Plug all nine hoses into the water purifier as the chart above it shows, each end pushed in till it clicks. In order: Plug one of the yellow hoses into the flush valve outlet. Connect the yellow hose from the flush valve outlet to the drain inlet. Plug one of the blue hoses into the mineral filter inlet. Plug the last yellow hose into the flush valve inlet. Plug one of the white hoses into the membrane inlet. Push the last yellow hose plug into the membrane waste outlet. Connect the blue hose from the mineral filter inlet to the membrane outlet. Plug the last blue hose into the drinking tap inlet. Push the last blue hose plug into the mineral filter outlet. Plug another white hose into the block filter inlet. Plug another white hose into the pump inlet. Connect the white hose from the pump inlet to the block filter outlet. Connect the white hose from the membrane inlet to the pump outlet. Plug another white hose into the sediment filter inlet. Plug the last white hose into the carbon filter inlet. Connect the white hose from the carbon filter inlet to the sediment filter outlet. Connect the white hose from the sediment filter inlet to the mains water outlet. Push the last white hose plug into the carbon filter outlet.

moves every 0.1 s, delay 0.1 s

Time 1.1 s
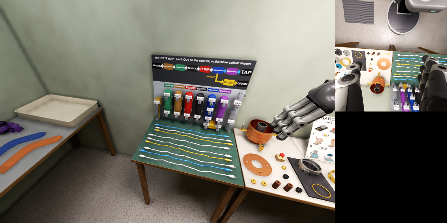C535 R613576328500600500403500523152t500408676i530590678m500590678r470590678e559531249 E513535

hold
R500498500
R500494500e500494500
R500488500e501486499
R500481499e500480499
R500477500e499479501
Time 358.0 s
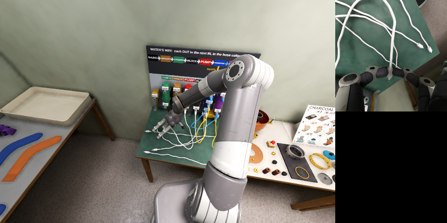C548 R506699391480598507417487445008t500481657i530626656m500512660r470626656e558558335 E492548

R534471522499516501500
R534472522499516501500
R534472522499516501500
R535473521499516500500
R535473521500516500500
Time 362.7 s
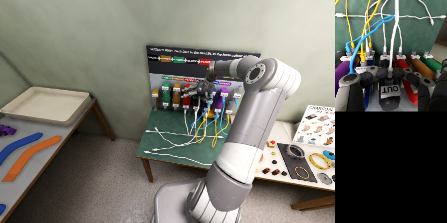C548 R556668430485597519403482515008t500481657i530626656m500512660r470626656e571558329 E492548

R499504494507502499500t500497500m500502500
R499504492509503499500t500496499m500503499
R499504493509503498500t500495500m500507499
R499503495t500497500i500499501m500507499r500499501
Rt500500501m500505500
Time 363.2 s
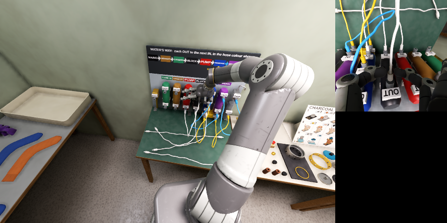C548 R556670428489594533403483517019t500476657i530626656m500518660r470626656e570552323 E492548

hold
Rm500500501
R500500500
hold
Rt500505500m500496500
Rm500494500
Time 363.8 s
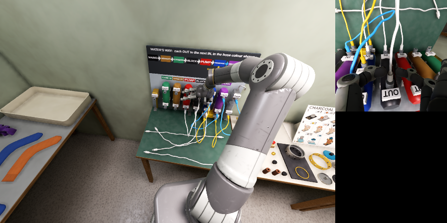C548 R556670428489594533403483517021t500476658i530625657m500521660r470625657e570551322 E492548

hold
Rt500504500m500494499
hold
Rt500503500m500497500
Rt500501498i500499501m500495497r500499501
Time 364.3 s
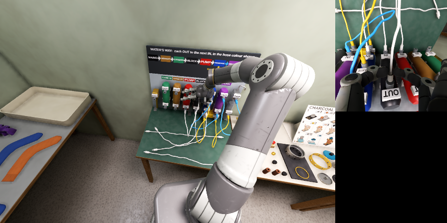C548 R556670428489594533403483517009t500482658i530625657m500514660r470625657e570551322 E492548

Rt500506495i500493506m500487492r500494505
Rt500511493m500481488r500493506
R501499502i500492506r500492506
R501498505i500492506m500485492r500492506
R502498507i500492506m500484492r500492506
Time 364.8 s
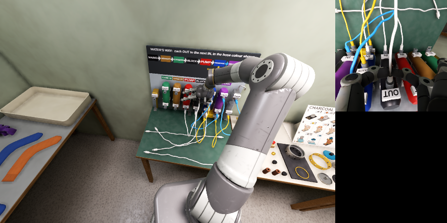C548 R556670428489594532403483517002t500484656i530618662m500509657r470618662e570551322 E492548

R502499509501500500500t500510495i500492505r500492505
R502499511t500509496i500492505m500485493r500492505
R503500512t500508497i500492505m500487494r500492505
R504498513t500507497i500492505m500490495r500492505
R504498516t500506498i500492505m500491496r500492505
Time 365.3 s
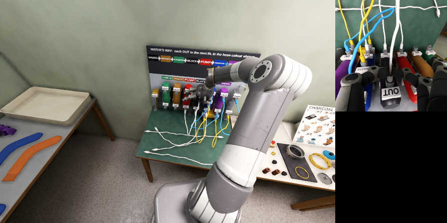C548 R556669430489594533403482517002t500484656i530606671m500509658r470606671e570553324 E492548

Rt500505498i500494503m500492497r500493503
R504498514t500505499m500493498r500495502
R503499508
R502499502i500497501r500494503
R501500499
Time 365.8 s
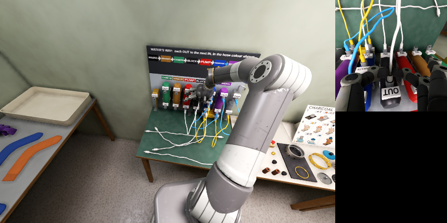C548 R556669430489594533403482517003t500484657i530597675m500510659r470601673e570552324 E492548

R500500497t500505498m500493497r500494503
R500500497t500504499m500494498
Ri500501500m500496498r500495502
Rt500503499i500505498m500497499r500499500
Ri500508496r500503498
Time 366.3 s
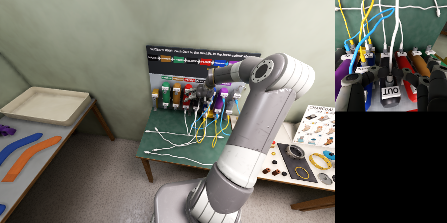C548 R556669428489594534403483517003t500484658i530596676m500510660r470600673e570551322 E492548

Rt500502499i500511494m500497499r500507496
Ri500511493m500498499r500509495
R500501498i500511493r500510494
Rt500501499i500508495m500498499r500508495
Rt500499499i500508495m500501499r500507495
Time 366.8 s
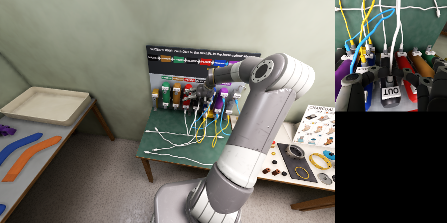C548 R556669428489594533403483517004t500484658i530611667m500511660r470611667e570551322 E492548

Rt500495500i500509493m500507500r500509493
Rt500492500i500510492m500511500r500510492
Rr500508494
Rr500505496
hold
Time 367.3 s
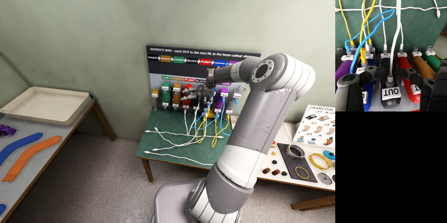C548 R556669428489594533403483517021t500477658i530624657m500521660r470624657e570551322 E492548

hold
Rr500502498
hold
R500498499
R499488493500499500500
R497479487500496500500
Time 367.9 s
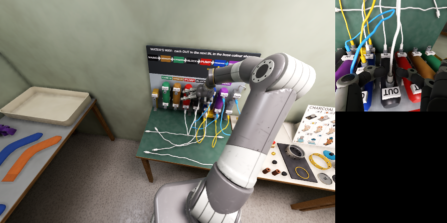C548 R556668427489594533403483516024t500475658i530625657m500522660r470623659e570551322 E492548

R491476483499490500500
R484480483498485500500
R477488483498482499500
R472496482498481499500
R468503480498482499500
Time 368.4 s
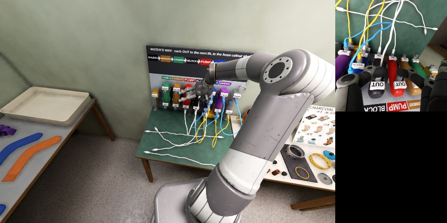C548 R548659418483594528402484493024t500475658i530625657m500522660r470623659e570545313 E492548

R467507480498482500500
R467512480499482500500
R467516480499482499500
R467520479499482499500
R468523478498482499500
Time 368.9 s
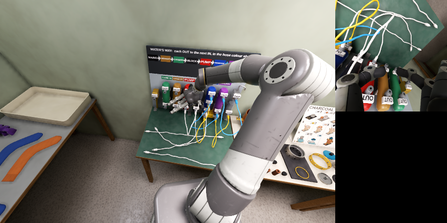C548 R529665407476595519410486460024t500475658i530625657m500522660r470623659e570545314 E492548

R471525478498482499500
R471526478499482499500
R472528477500482499500
R472529477499482499500
R473529478499482499500
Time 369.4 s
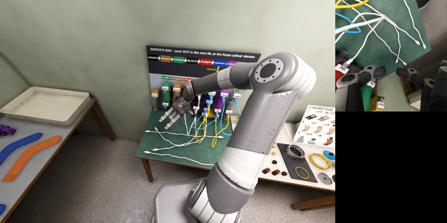C548 R513680394474596508429487431024t500475658i530625657m500522660r470623659e569550321 E492548

R473530478500482498500
R473530478500482498500
R473530477500482499500
R473530478500482499500
R474530478500483498500
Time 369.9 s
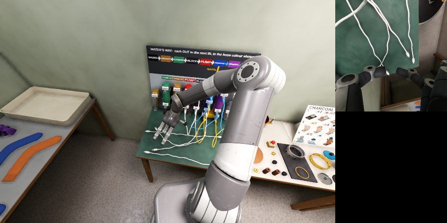C548 R498696381476597498456488411024t500475658i530625657m500522660r470623659e565558332 E492548

R473529478500483498500
R473529478500482498500
R473529478500482499500
R474528479501483499500
R480522484501487499500
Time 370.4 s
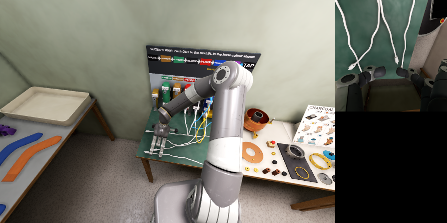C548 R483713369481598491489489401024t500475658i530625657m500522660r470623659e552568344 E492548

R488514490500492499500
R494506495500496500500
R498502498500498500500
R499501499
hold
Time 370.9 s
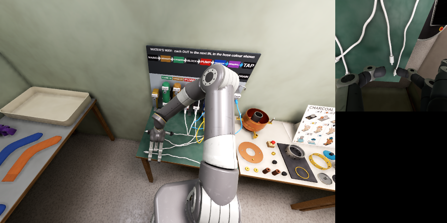C548 R478719365483598489501489401024t500475658i530625657m500522660r470623659e545572348 E492548

hold
hold
R501510498500495500500
R502520497500490500500
R502525497500492500500
R502523498501495500500
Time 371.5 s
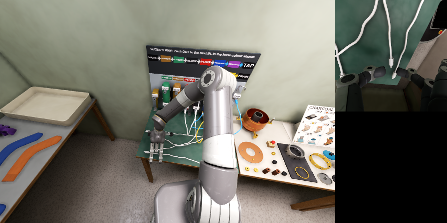C548 R479723364484598488508489401024t500475658i530625657m500522660r470623659e544576351 E492548

R501520498
R500516500
R500513501
R500510500
R500506499
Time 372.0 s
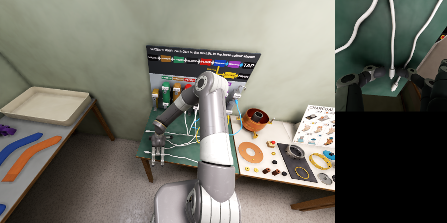C548 R479733364484598488512490401023t500476657i530625657m500522660r470623659e541583354 E492548

R500505498499500500500t500498502
Rt500498503
Rt500497504
hold
Rt500496505
Rt500501504m500495500r500502498
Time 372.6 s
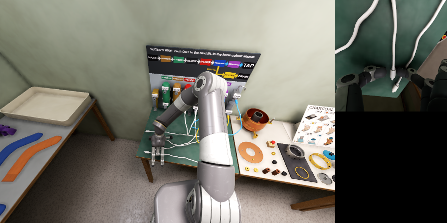C548 R479734365484598489512491401022t500477655i530625657m500522660r470623659e540583355 E492548

Rt500502503
Rt500503502m500495500
Rm500495500
R501505496t500502502m500495500
Rm500495500
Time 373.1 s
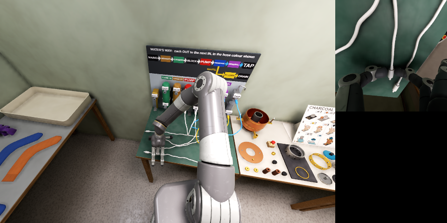C548 R479734365484598489512491401014t500480656i530625657m500517660r470622660e540583354 E492548

R501505497t500497502m500499500
Rt500504498i500498502m500489493r500501499
Rt500512494i500495505m500478485r500498502
Rt500518491i500491508m500471479r500494505
R501503497t500517492i500492507m500473482r500492506
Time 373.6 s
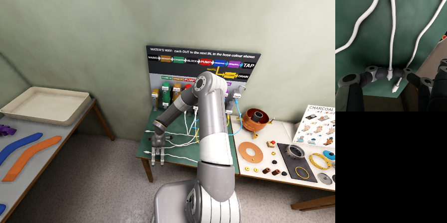C548 R479734365484598489512491401008t500481655i530623659m500512658r470620661e541583355 E492548

R501500497t500518491i500492506m500473482r500492506
R501496498t500518491i500492506r500494504
R501489499m500472481r500498501
R500484499t500515492i500497502m500476484r500499500
R500485499t500511494i500496503m500480488r500499501
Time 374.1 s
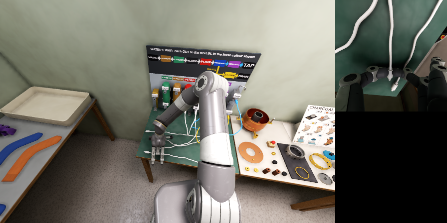C548 R479733364484598488512490401006t500482656i530609669m500512659r470607671e542582354 E492548

R500490500t500508496i500496503m500485492
R500494501t500507497i500498501m500487494r500503498
Ri500501499m500487493r500503498
hold
Rt500508496i500499500r500500499
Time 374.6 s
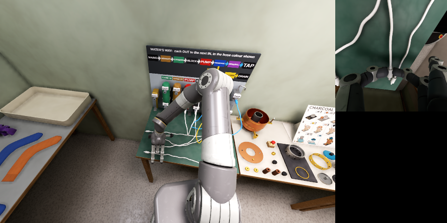C548 R479727364484598488512490401007t500482657i530605672m500512660r470605672e544579352 E492548

Ri500508494r500507495
Ri500516489r500514490
Ri500517487r500517488
Ri500514489r500513489
Rr500508493
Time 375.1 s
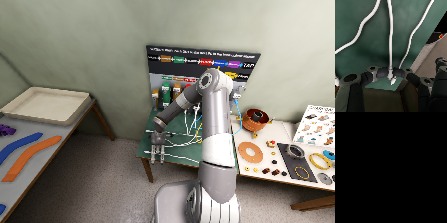C548 R479727364484598488512490401007t500482657i530619662m500512660r470618663e544579352 E492548

Rr500506494
hold
Rr500503497
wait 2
R497487500500500499500
R494472501
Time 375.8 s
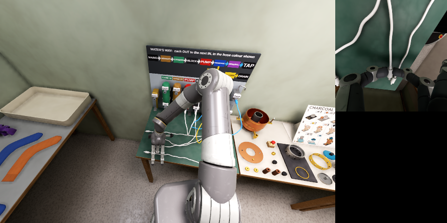C548 R479727364484598488512490401007t500482657i530626655m500512660r470624658e544579352 E492548

R493459501500501498500
R494453501500503498500
R500455500500509498500
R507461499500515499500
R512470499499518500500
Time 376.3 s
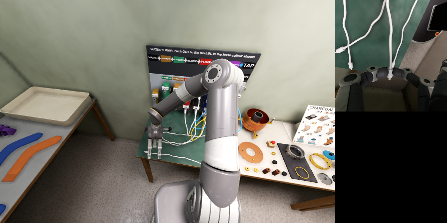C548 R477706364486598489505490401007t500482657i530626655m500512660r470624658e545564343 E492548

R515477499499518500500
R516481501500518500500
R516482504500518500500
R517481509499518500500
R519481513499518500500
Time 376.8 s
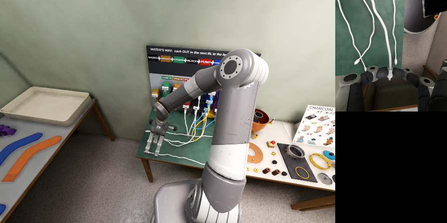C548 R485693365483598495471490405007t500482657i530626655m500512660r470624658e551551330 E492548

R520480518500518500500
R519479521500518500500
R519478523500518499500
R521478524500518499500
R521478524500518500500
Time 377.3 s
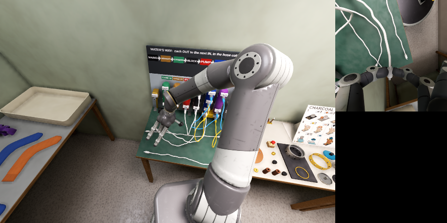C548 R494682374482598500443489419007t500482657i530626655m500512660r470624658e555545321 E492548

R521479524500518500500
R520479524500518500500
R520480525500518500500
R521483525499518500500
R522487526499518500500
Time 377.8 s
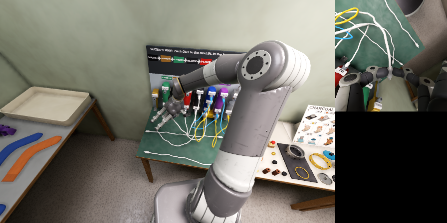C548 R507669389483598506416489446007t500482657i530626655m500512660r470624658e556541315 E492548

R522491528499517501500
R522495528499517501500
R523498529499518501500
R523500530499518502500
R524501530498518502500
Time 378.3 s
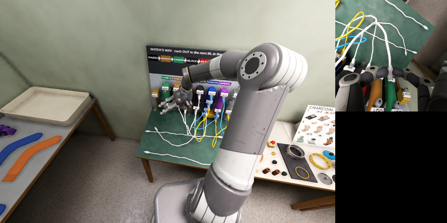C548 R519665404484598509403487478007t500482657i530626655m500512660r470624658e557544319 E492548

R525501531498518501500
R524502532499518501500
R522503532499516501500
R515504527500510501500
R507505519500504501500
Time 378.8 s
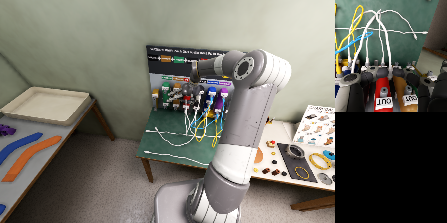C548 R532666421484598511402483512007t500482657i530626655m500512660r470624658e560552328 E492548

R503504511501501500500
R501502505
R500500502
hold
R500500500
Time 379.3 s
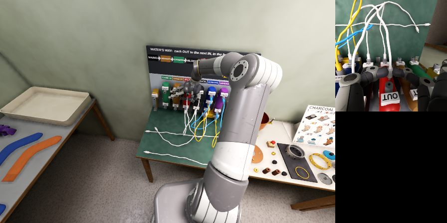C548 R534667427484598512403482516007t500482657i530626655m500512660r470624658e560556332 E492548

hold
hold
R501498504
R502497507
R502498508
R501500507
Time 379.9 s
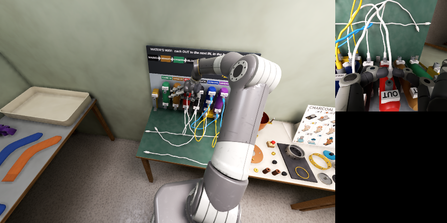C548 R535667429484598512403482516007t500482657i530626655m500512660r470624658e560557333 E492548

R500501506
R500502504
R500502503
R500501502
R500501502
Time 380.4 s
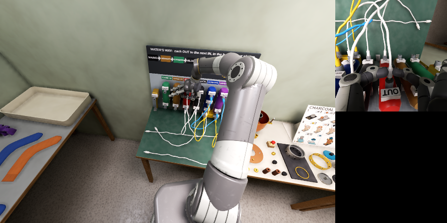C548 R535668432484598512403482516007t500482657i530626655m500512660r470624658e560559335 E492548

R501500502
hold
hold
R500500501
hold
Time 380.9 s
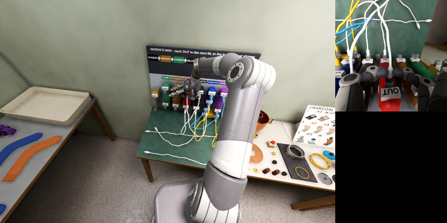C548 R535668433484598512403482516007t500482657i530626655m500512660r470624657e560560335 E492548

hold
R501499501
R501499502
R501499504
R502500505
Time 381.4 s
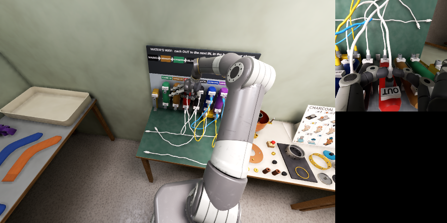C548 R535667433484598512403482516007t500482657i530626655m500512660r470624657e560560336 E492548

R502500506
R502499507
R502500506
hold
hold
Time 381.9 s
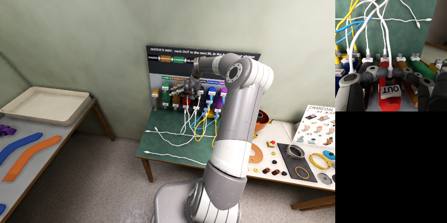C548 R536667434484598512403482516007t500482657i530626655m500512660r470624657e560561337 E492548

R501500502t500504498m500493496r500501499
R500500499501500499500t500499500m500499500r500501500
R500502497506501498500t500498500m500501500
R499505494511503498500t500497500m500502500
R499505491513503498500t500497500m500504500e502480480
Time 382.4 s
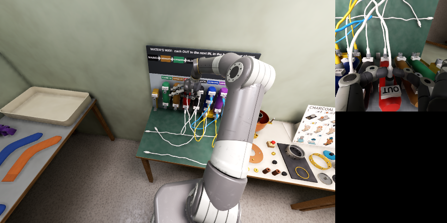C548 R535668434486598516403483516010t500480657i530626655m500513661r470624658e560558334 E492548

R499505491513503498500t500495500m500508499
R499503495508502499500i500499501m500508499
R499501498503500500500t500499501m500504500
Rt500501501
Ri500499501
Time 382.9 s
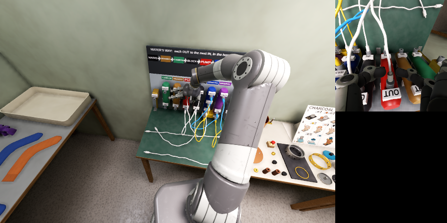C548 R535670431489594533403483517023t500476657i530626656m500522660r470624658e559551327 E492548

hold
R499500500t500505500m500496500
Rm500495500
Rm500495500
Rt500503500m500495500
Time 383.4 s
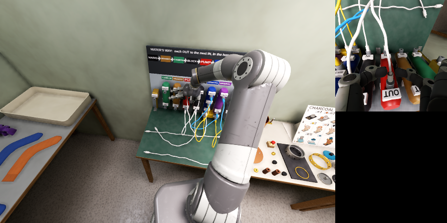C548 R535670431489594533403483517016t500480658i530625657m500519660r470624658e559551327 E492548

Rt500503500m500495500
Rt500503500
Rt500499500m500499500
Rt500504497i500497502m500491495r500498501
Rt500509494i500494506m500484490r500494505
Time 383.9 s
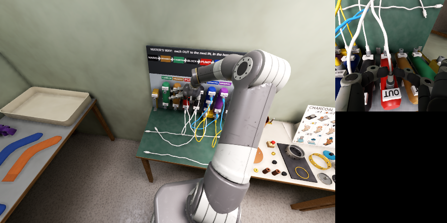C548 R535670431489594533403483516008t500482658i530625657m500514661r470624658e559551327 E492548

Rt500510494i500493506m500483489r500491507
R500499501t500510495i500492506m500485491r500493506
R501498502t500509496i500492506m500487493r500495504
R501498505i500492506r500497502
R502498507i500492505m500486493
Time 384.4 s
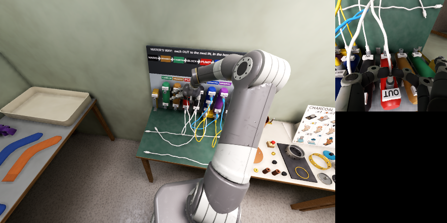C548 R535670431489594533403483517002t500484656i530613666m500510658r470611668e559551327 E492548

R503498510i500492505m500487493
R504498512t500507497i500492505m500488494
R505499515t500506497i500492505m500490495r500501499
R506499517t500506498m500490496
R506498516t500505498i500497501m500491496
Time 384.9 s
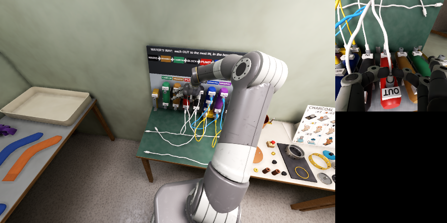C548 R536670434489594532403483517003t500484656i530601674m500511658r470605672e560553330 E492548

Ri500499500m500490496
R506498514i500499500
R504498508i500497501
R502499502i500496501
R501499499
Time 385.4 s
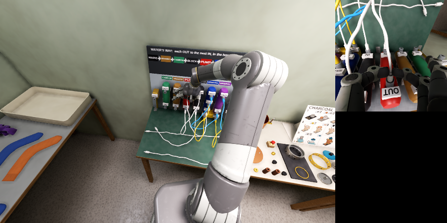C548 R536670434489594533403483517003t500484657i530598675m500511659r470604673e560552329 E492548

R500499497i500498501m500491496
R500500497t500505498m500492496
Rm500493497
R500500497t500503499m500494498
Ri500502499m500495498r500506496
Rt500502499i500506497m500496498r500508495
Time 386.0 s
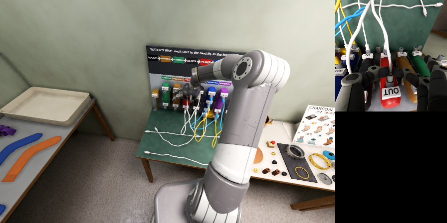C548 R535669432489594533403483516003t500484658i530594676m500511660r470603673e559551327 E492548

Ri500510495m500497498r500510493
R500500498i500510495r500506496
Rt500499500i500512493m500500499r500505496
Rt500495500i500515490m500506499r500512490
Rt500491501i500517487m500510500r500511491
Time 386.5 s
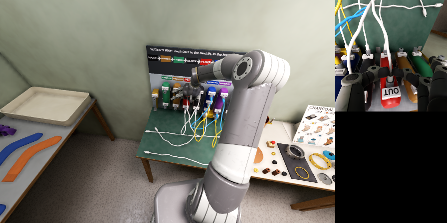C548 R535669432489594533403483516004t500484658i530606670m500512660r470609669e559551327 E492548

Rt500492500i500513490m500510500
Rt500495500i500508494
Ri500504497r500506495
hold
R500498499
